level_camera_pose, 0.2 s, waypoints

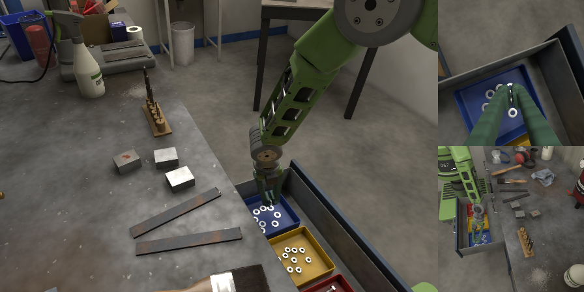R 178 760 610, 19 95 24, 96 -23 14, 1. Camera 1413, 1 66 75, 100 -1 0
R544690402519595524596477514001

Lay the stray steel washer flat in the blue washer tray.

R545695401519595524596477515000
